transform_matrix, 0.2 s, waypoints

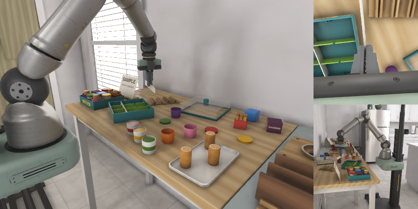R 572 95 135, 3 2 -100, 91 -41 1, 2. Base. Camera -38 -638 339, 63 71 -31, 74 -67 -1
matrix: 0.405 0.914 0.026 0.572 0.914 -0.406 0.025 0.095 0.033 0.014 -0.999 0.135; gripper: 0.002
base: 0.000 0.000 0.000

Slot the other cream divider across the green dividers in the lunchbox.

matrix: 0.391 0.920 0.020 0.516 0.919 -0.392 0.036 0.093 0.041 0.004 -0.999 0.135; gripper: 0.000
